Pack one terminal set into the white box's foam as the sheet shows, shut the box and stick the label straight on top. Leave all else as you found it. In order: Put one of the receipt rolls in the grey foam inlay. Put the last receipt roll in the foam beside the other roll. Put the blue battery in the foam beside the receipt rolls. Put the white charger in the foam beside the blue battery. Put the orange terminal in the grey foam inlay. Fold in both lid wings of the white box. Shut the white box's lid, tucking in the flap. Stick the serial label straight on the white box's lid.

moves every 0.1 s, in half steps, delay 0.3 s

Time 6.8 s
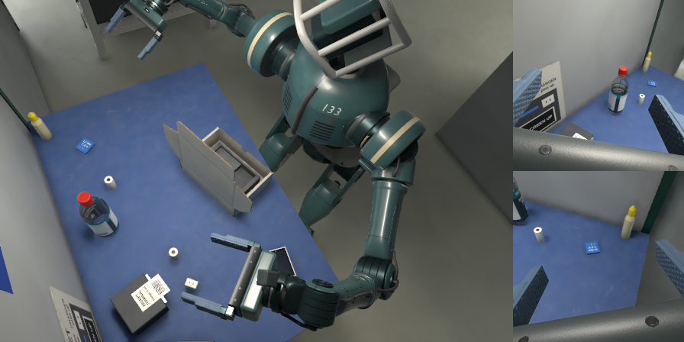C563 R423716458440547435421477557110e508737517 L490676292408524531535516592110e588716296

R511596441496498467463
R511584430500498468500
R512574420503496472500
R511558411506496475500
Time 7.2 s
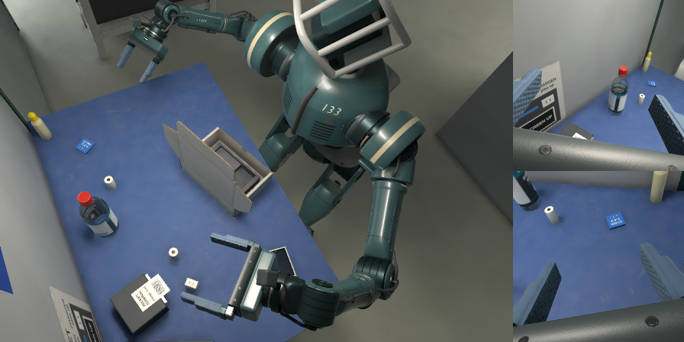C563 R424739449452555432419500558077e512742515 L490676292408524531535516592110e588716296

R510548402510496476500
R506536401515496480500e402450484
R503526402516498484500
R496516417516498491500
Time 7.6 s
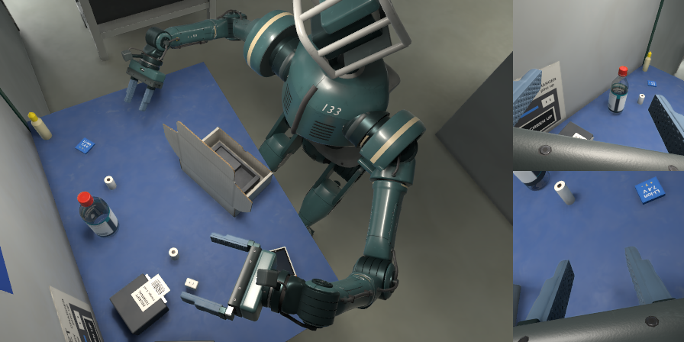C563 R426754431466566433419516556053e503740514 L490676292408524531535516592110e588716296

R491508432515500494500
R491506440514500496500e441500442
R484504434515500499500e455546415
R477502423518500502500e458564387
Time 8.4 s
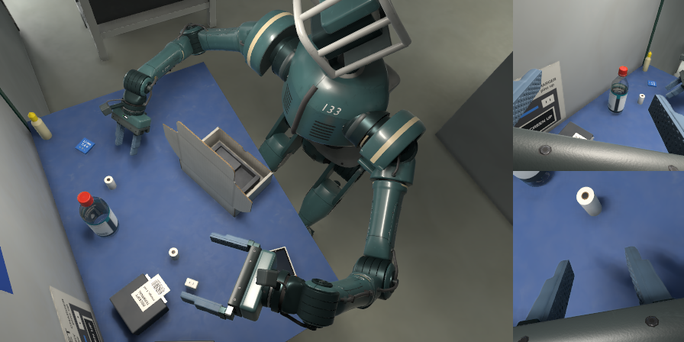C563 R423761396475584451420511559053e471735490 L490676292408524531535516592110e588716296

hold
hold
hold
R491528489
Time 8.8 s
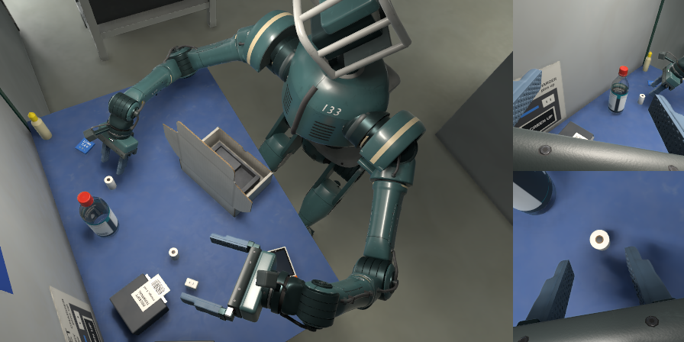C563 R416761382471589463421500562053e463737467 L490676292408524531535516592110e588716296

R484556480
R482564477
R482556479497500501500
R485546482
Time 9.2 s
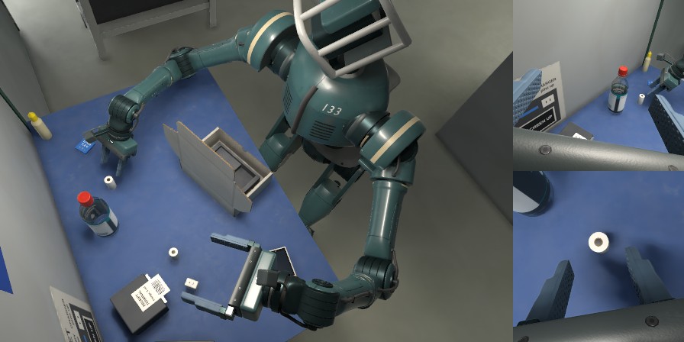C563 R415765381471588463421500561053e463738466 L490676292408524531535516592110e588716296

R489534488
R494518494
R499506497
hold
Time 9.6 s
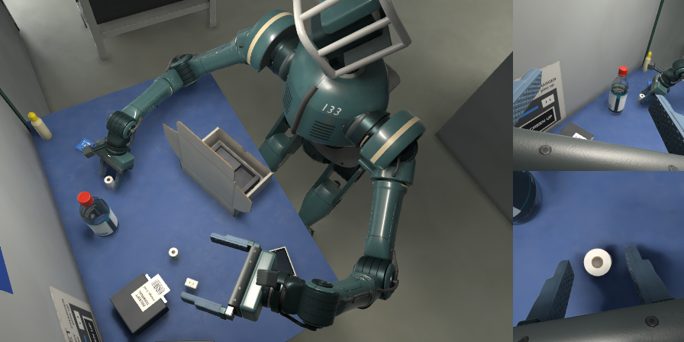C563 R411776377471588462421501562053e465741462 L490676292408524531535516592110e588716296

R500500500500500500465
hold
hold
hold
hold
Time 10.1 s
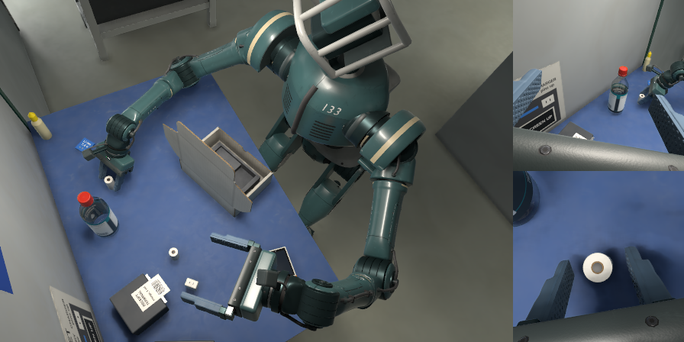C563 R411778376471588462421501561053e465742461 L490676292408524531535516592110e588716296

hold
hold
hold
R502468501500500500493
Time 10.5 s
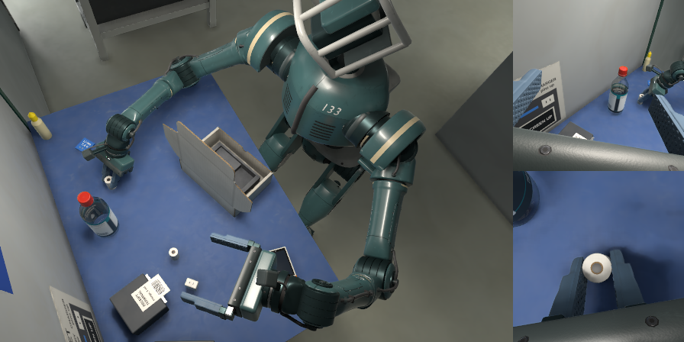C563 R411778376471588462421501561025e465742461 L490676292408524531535516592110e588716296

R506438502500502500504
R528428503500506500500
R555432506503510499500
R575444508503512499500e503504509
R577456509503514499500
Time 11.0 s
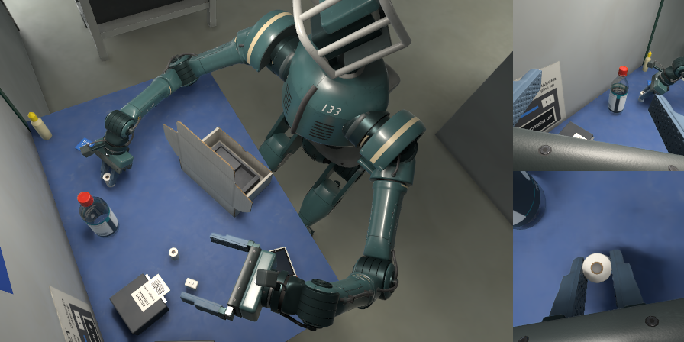C563 R411771377471588462422500562024e464740461 L490676292408524531535516592110e588716296

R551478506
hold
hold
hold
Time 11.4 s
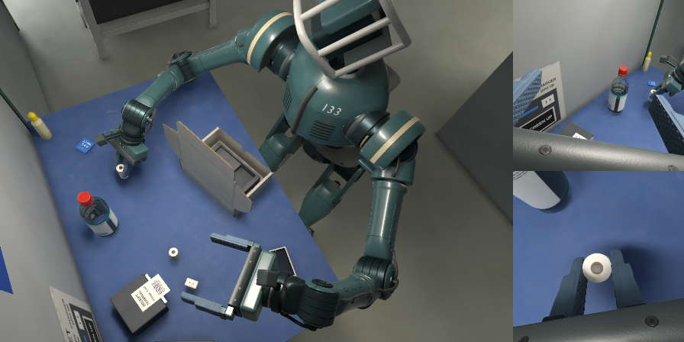C563 R425759378468588466427500568024e464740463 L490676292408524531536516592110e588716296

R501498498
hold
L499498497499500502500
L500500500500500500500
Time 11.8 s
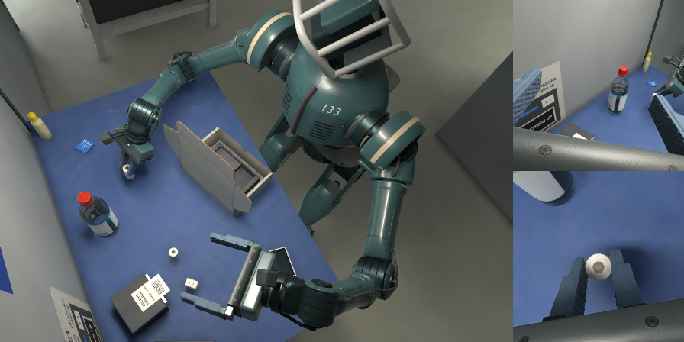C563 R428758379468589467428500569024e464740463 L490676292408524531536516592110e588716296

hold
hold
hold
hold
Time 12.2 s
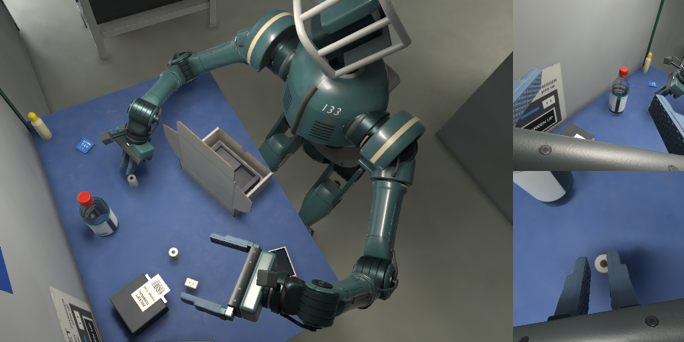C563 R428758378468589467428500569018e464740463 L490675292408524531535516592110e588716296

R519514525500488500535
R537524548500480500500
R527518539500484500500
R509506511
hold
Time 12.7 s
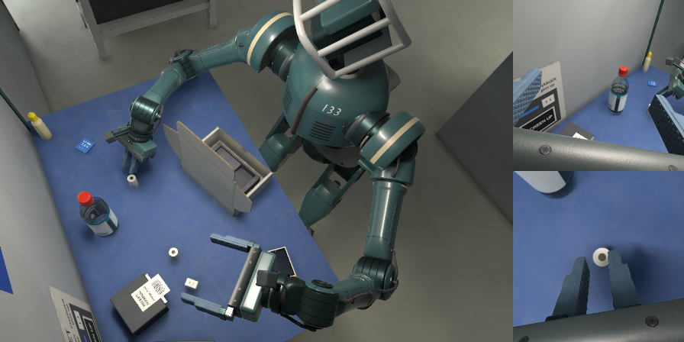C563 R431760382470589465424500565025e464740466 L490676292408524531535516592110e588716296

hold
hold
hold
R500500500
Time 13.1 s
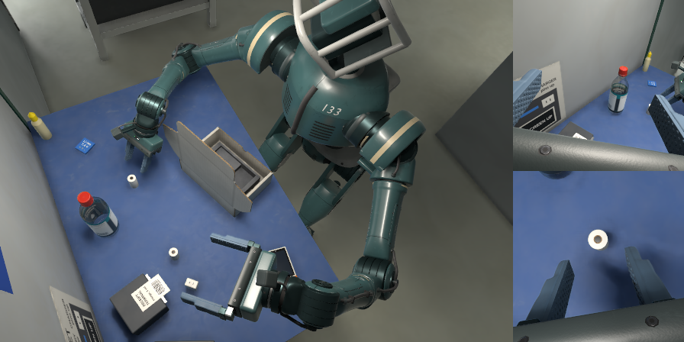C563 R433761385471588463421500561053e466740473 L490676292408524531535516592110e588716296

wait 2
R492528491
R484554480498500499500
R483564475
R484556478497500501500
R487546483
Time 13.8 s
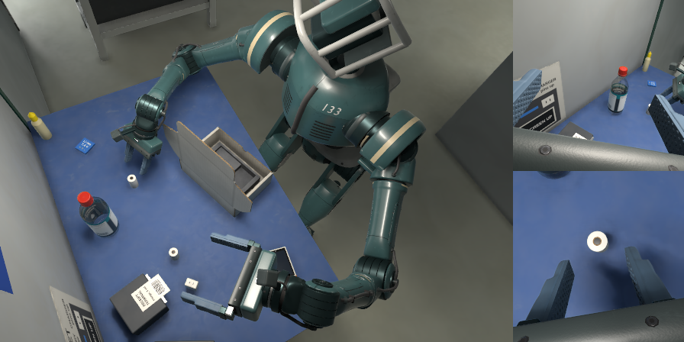C563 R432766384472589463421500561053e466740473 L490675292408524531535516592110e588716296

R489534488
R494518492
R497506497
hold
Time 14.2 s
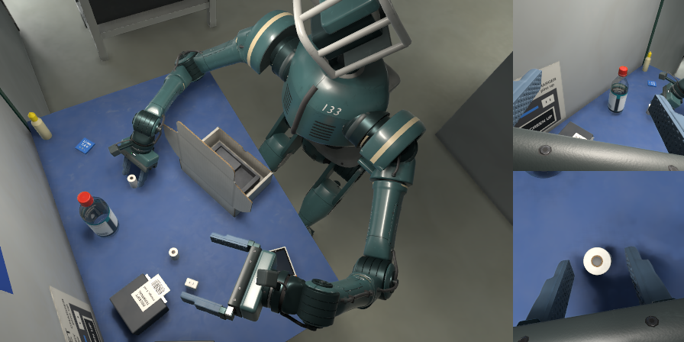C563 R428777379471588462421501561053e468744470 L490676292408524531535516592110e588716296

R500500500500500500465
hold
hold
hold
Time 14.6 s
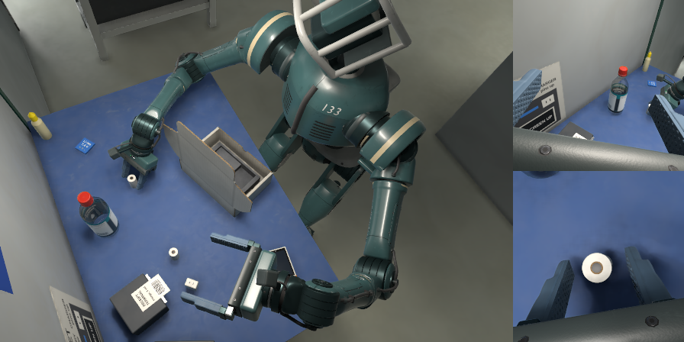C563 R428778379471588462421501561053e469745469 L490676292408524531535516592110e588716296

hold
hold
hold
R500500500500500500493
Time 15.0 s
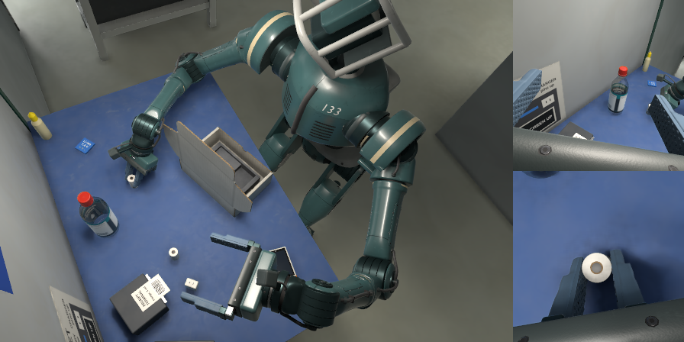C563 R428778379471588462421501561025e469745469 L490676292408524531535516592110e588716296

R500500500500500500504
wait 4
R499466502
R501430504
R500406513500502500500
R501398522501504498500
R501396530499506497500e480470504
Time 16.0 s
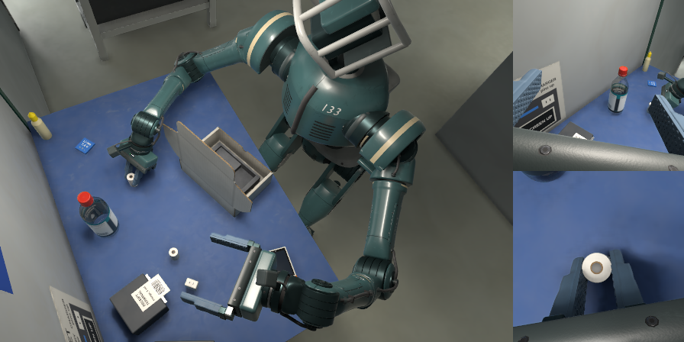C563 R428773379471588462421501561024e468744468 L490676292408524531536516592110e588716296

R504400537499506497500
R508406551499508497500
R512422565501508498500
R521470577504508501500
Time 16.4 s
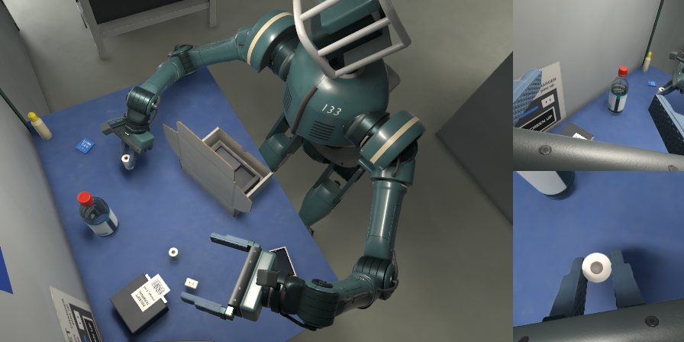C563 R428752384471588462423502564024e463738469 L490676292408524531536516592110e588716296

R528512581505508504500
R520520553
R506508519
hold
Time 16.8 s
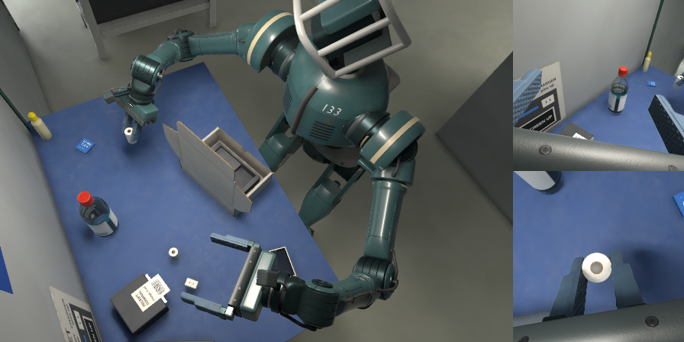C563 R432740399468588465427501568024e462731478 L490676292408524531536516592110e588716296

hold
hold
L500498500497500501500
L497496501495500503500
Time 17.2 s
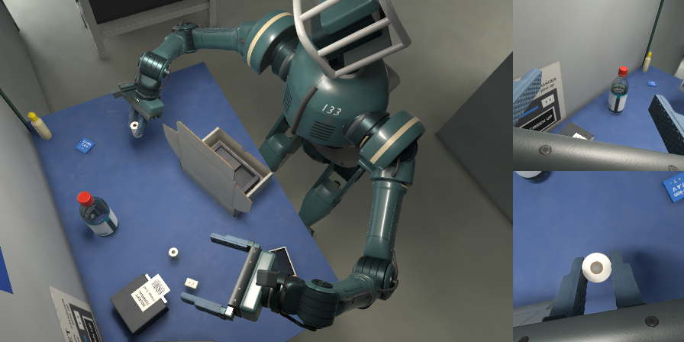C563 R434742403467588466428500569024e465730486 L490676292408524531536516592110e588716296

L493494502488500504500
L491490503481500506500
L486484504476498509500
L484480503468498513500
L480478502461498514500
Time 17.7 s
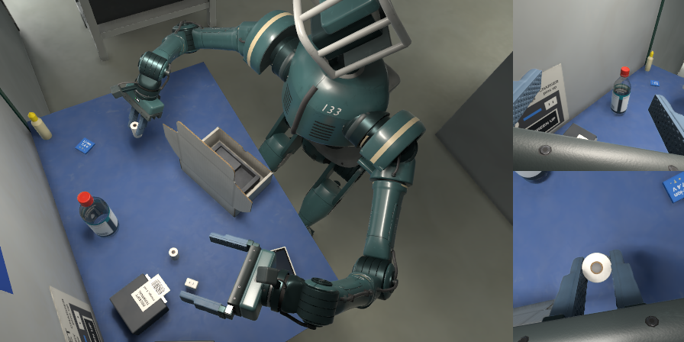C563 R433742403467588466428500569024e465730486 L489675292408524530535521591110e588716296

L477474499458496518500e496488499
Re501506496 L475472492453492520500e499488497
L474472483446488522500e501492498
L472472478441486525500e498494499
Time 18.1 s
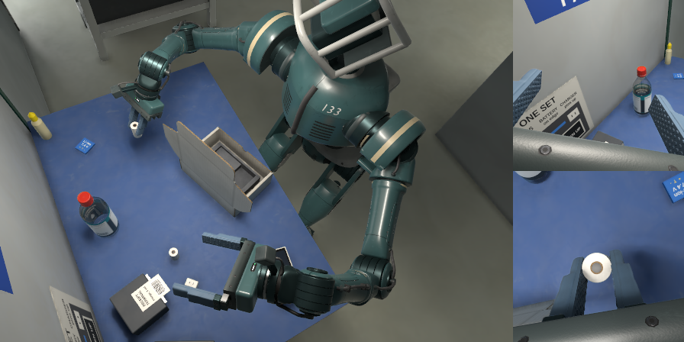C563 R433742403467588466428500569024e465730486 L486671292405522524531545584110e585714296

L471468473436484527500e500498500
L473464474429482529500e498496499
L476460477421480528500e498496499
L480456485415478528500e503496499
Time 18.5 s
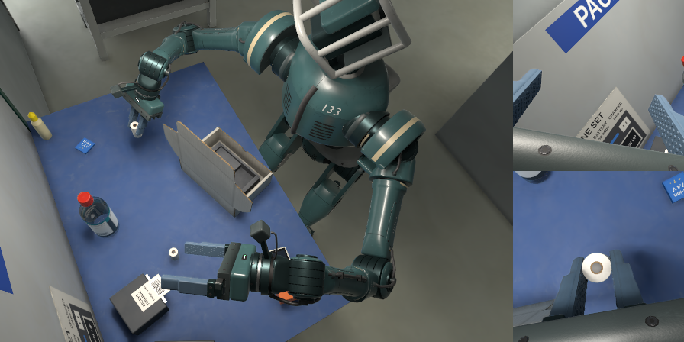C563 R433742403467588466428500569024e465730486 L480665290401512509515578561110e585712296

L484452492406474530500e503496499
L484456503404472527500e500498500
L483468513413472521500e493498502
L480480521423476516500e491500503
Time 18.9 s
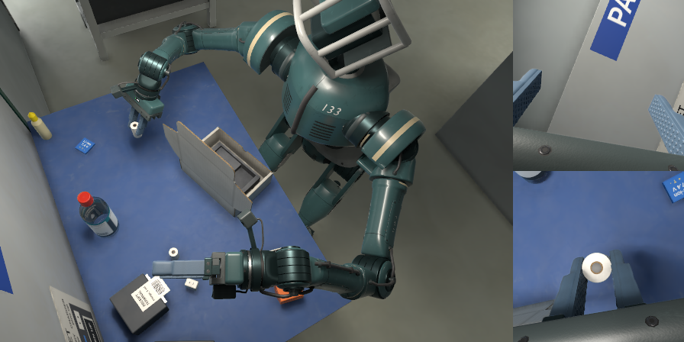C563 R433742403467588466428500569024e465731486 L475656285401491494491599508110e585711296

L481486532428478514500e489498503
L481490544424480513500
L482496561420484513500
R500500500 L480504571418488513500
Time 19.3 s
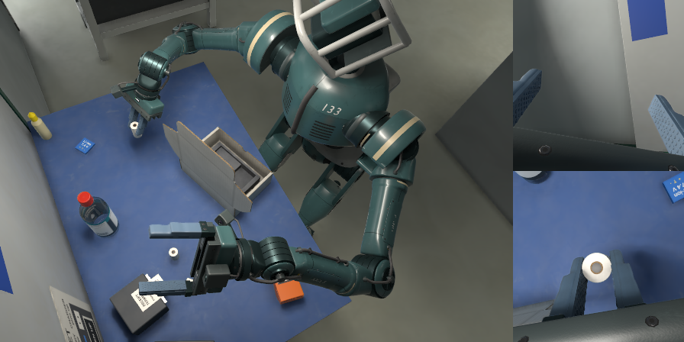C563 R433742403467588466428500569024e465730486 L471649288406468489479579442110e584710296

L480516586416492512500
L481526595414496511500
L480544603413498509500e489494503
L481560606411500508500e488500504
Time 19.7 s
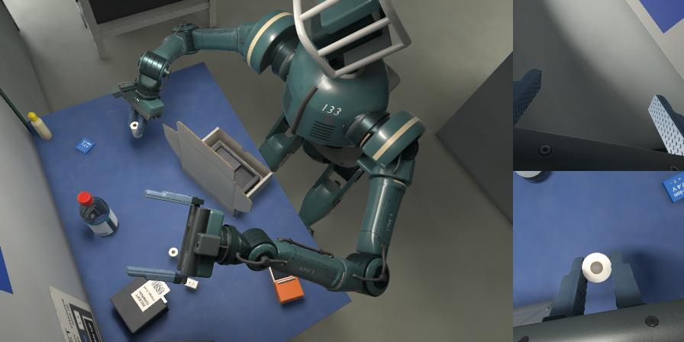C563 R433742403467588466428500569024e465731486 L467648301411454502483530406110e581711297

L482580610407504507500e488500504
L484594604408508505500e488498504
L489608595409510501500e491498503
L494620582411512500500e491496503
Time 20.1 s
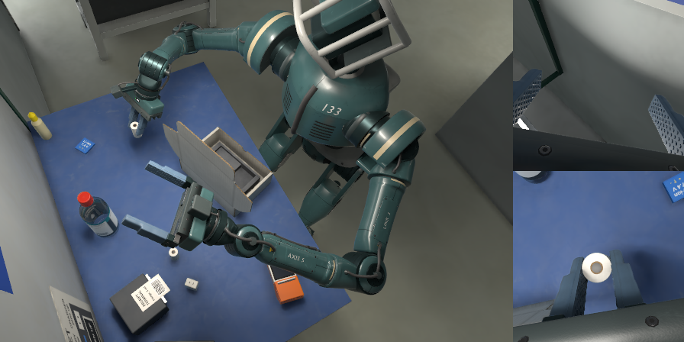C563 R433742403467588466428500569024e465731486 L463657322415458530485465407110e578710298

L496628568413514500500e491496503
L501634553414516499500e491496503
L506638538417516495500e491496503
L509638522420518494500e491496503
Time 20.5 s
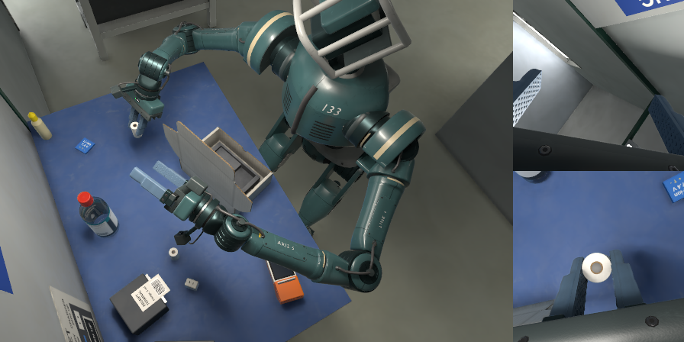C563 R433742403467588466428500569024e465731486 L461680343419486557481414452110e576710299

L513634506422518493500e491494503
L515628492425516492500e491496503
L517616480429516491500e488496504
L518606470432516488500e490500505
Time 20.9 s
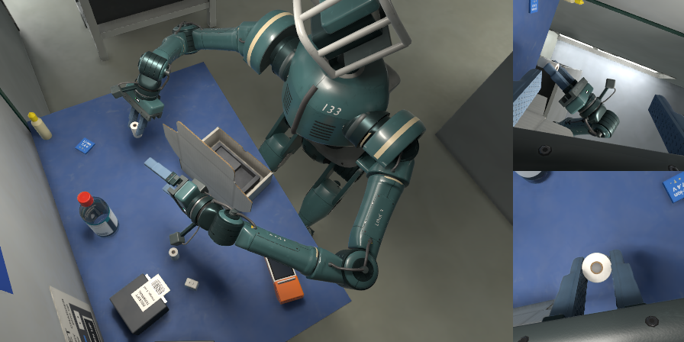C563 R433742403467588466428500569024e465731486 L462710352427525563478403513110e574709299

L518594460436514489500e492500504
L517584455442514491500e495500503
L518572453446512490500e493494502
L516560453451510490500e495498503
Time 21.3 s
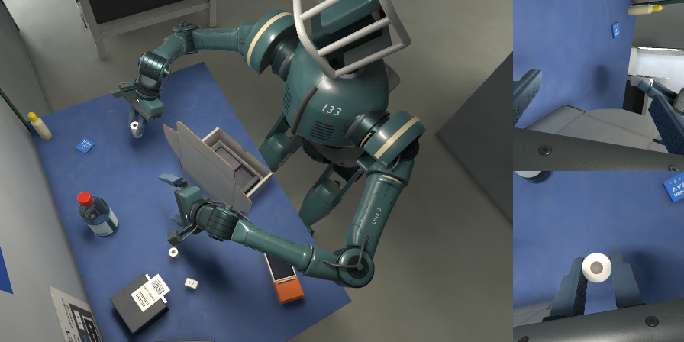C563 R433742403467588466428500569024e465730486 L466736348437561548478427564110e572709300

L516548453454510491500e491496503
L515540456459508490500e495498503
L512530458465506492500e495500503
L510524463470506494500e495502503
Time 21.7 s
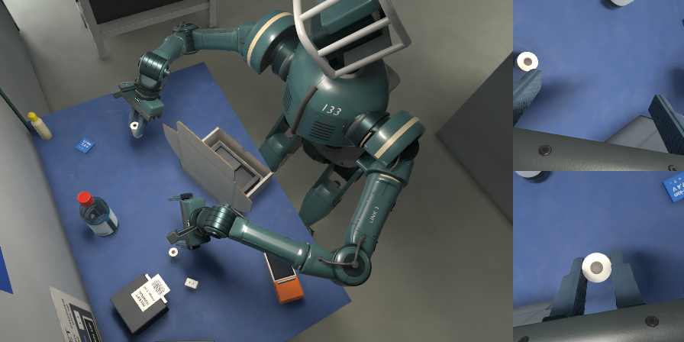C563 R433742403467588466428500569024e465731486 L469752338446580524481460590110e571709301

L509520467475506494500e497500501
L508514475479504495500e497500501
L504508482484502497500
L503506491491502497500
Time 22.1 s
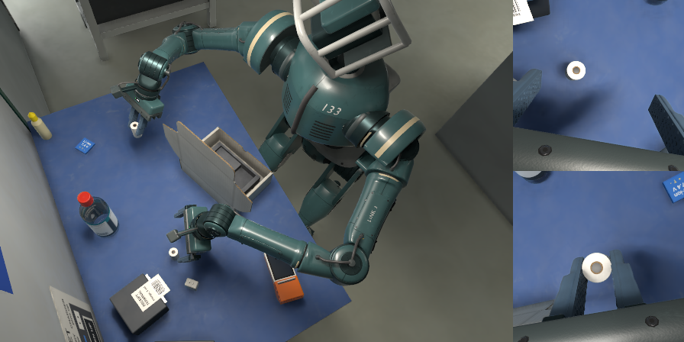C563 R433742403467588466428500569024e465731486 L472759329451587504485487598110e570709301

L502502494496500499500
hold
hold
hold
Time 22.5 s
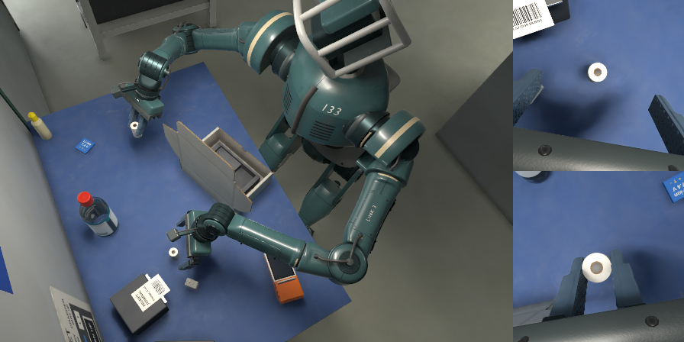C563 R433742403467588466428500569024e465731486 L473761325454588495488500599110e569708301

L500500500500500500460
L500500500500500500460
L500500500500500500460
L498500499500500500460
L498500499500500500465
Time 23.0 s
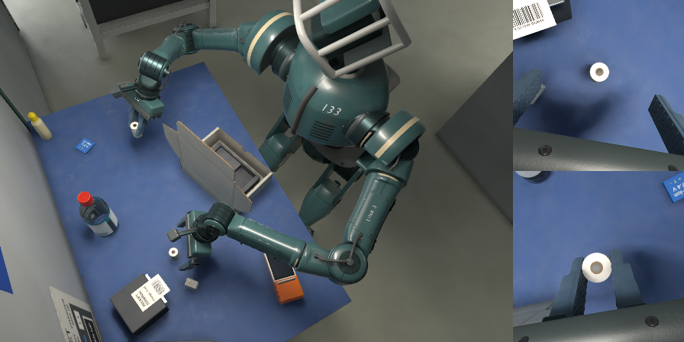C563 R433742403467588466428500569024e465731486 L473761324453588494487500599106e569708301

L500500500
hold
hold
hold
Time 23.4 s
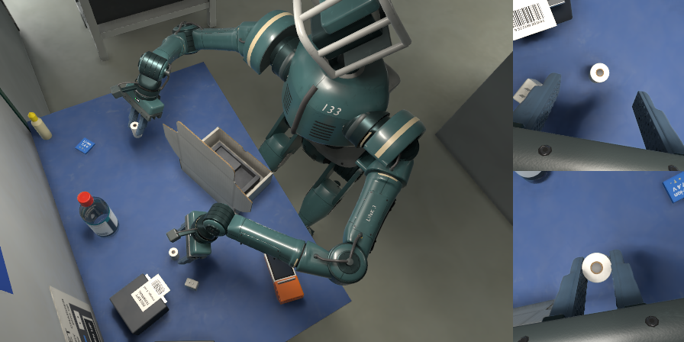C563 R433742403467588466428500569024e465731486 L473761324454588494487500599070e569708301

hold
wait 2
L489530501
L479558499
L475568500
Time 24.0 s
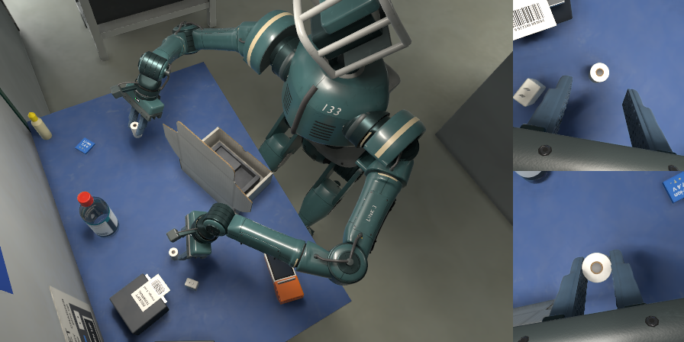C563 R433742403467588466428500569024e465731486 L473761324453588494487500599053e569708301

L475558498
L481548500
L485538499
L491520497
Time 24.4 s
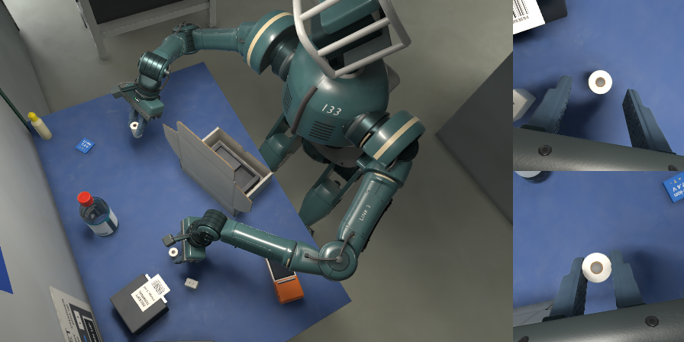C563 R433742403467588466428500569024e465731486 L469773324454588494488500599053e566713304

hold
hold
L500498500500500500466
hold
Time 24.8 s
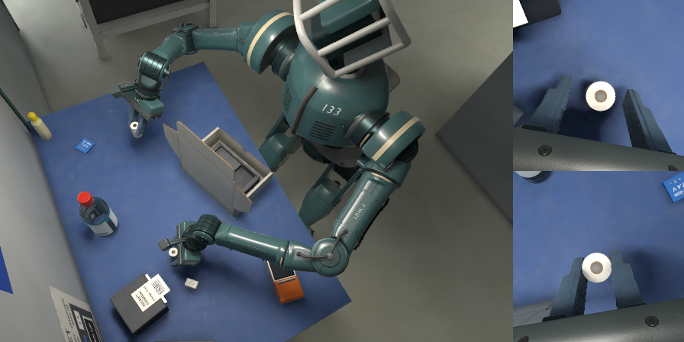C563 R433742403467588466428500569024e465731486 L466779324454588494488500599053e563717307

L500500500
hold
hold
hold
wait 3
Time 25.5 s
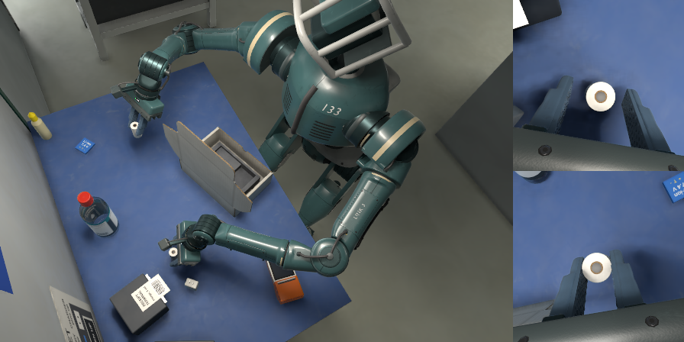C563 R433742403467588466428500569024e465731486 L466779324454588494488500599047e563717307

hold
hold
L500500500500500500493
L500500500500500500504
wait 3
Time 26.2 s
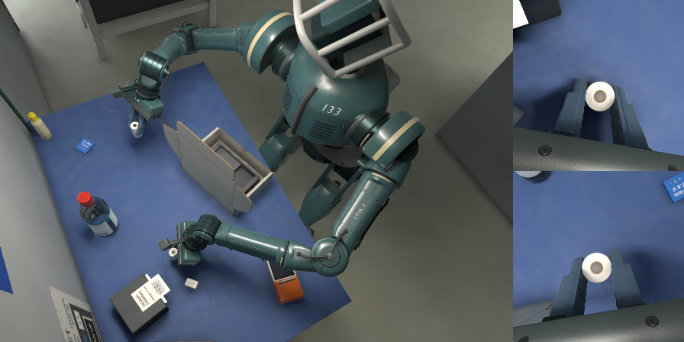C563 R433742403467588466428500569024e465731486 L466779324454588494488500599024e563717307

hold
R472492508 L503466499
R446482516 L509430499501496498500
R434476520 L528410492503486497500
R441476520 L550410489506476496500
R465484511 L569416483506470496500
R488494504 L578426480504466495500
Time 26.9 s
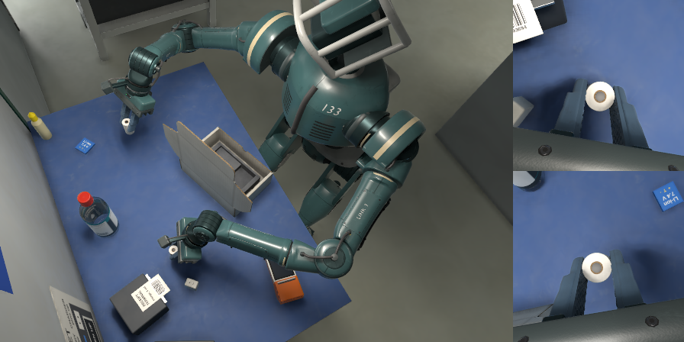C563 R426740405468588466428500569024e464729486 L468770324454589494485500599024e564714306

L585438478502462494500e551462473
R500500500 L589448479501460496500e554466476
L590458482499462497500e558476479
Re499506496 L590464482496462501500e557478481
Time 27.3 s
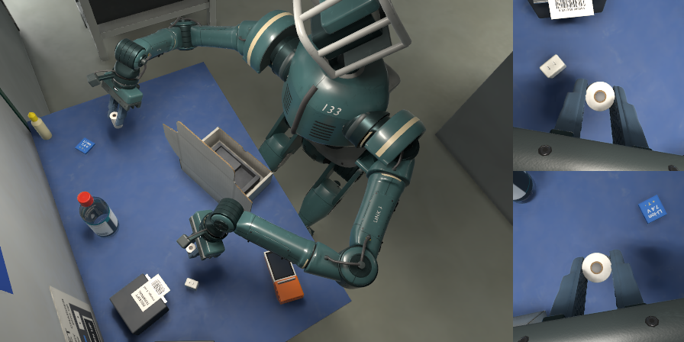C563 R420737408467588466428500569024e463727486 L483752320459590486463497593024e573705299

L592462482493462502500
L586462482493464502500
L553476488497478503500
L518494496
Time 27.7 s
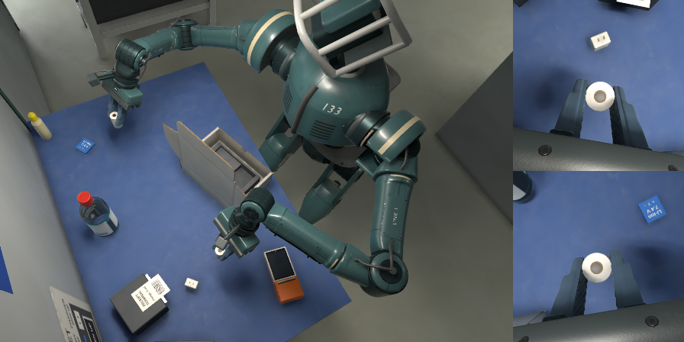C563 R420737408467588466428500569024e463726486 L502743315464589473438499578024e585699294

hold
hold
hold
B493500500
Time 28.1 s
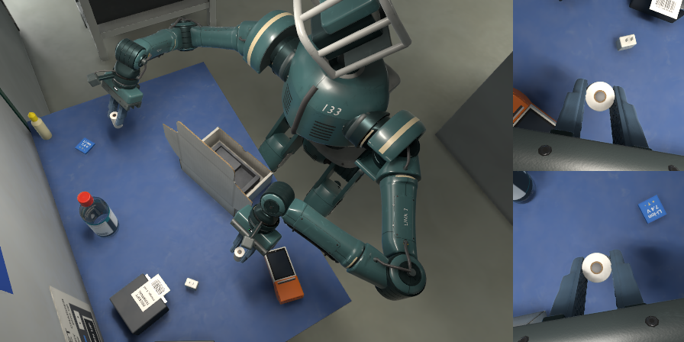C563 R420737407467588466428500569024e463727485 L511738313467588466428499570024e593697293

B482500501
L503498503 B469499502
B457499503
B448499504
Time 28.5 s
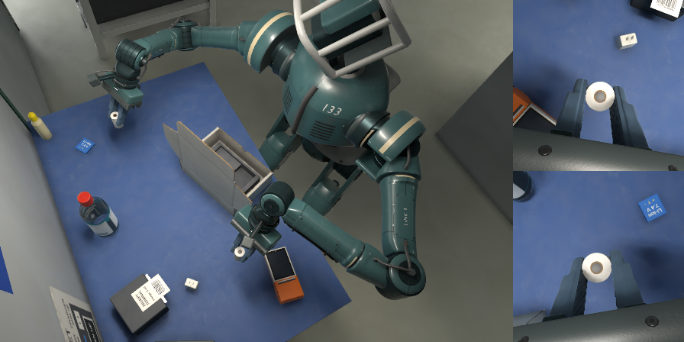C563 R421737408468588466428500569024e464727486 L512739314467588467428500570024e594697293

B441498505
B437498505
B436498504
B439499504
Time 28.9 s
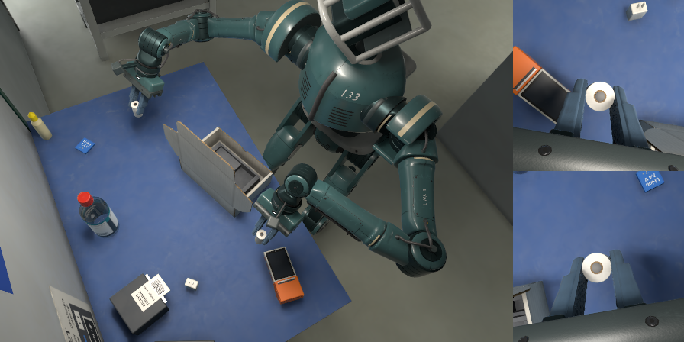C563 R435737420468588466427500568024e475727497 L528739327467588466427500569024e607697305

B444499504
B452499504
B461499503
B473499502
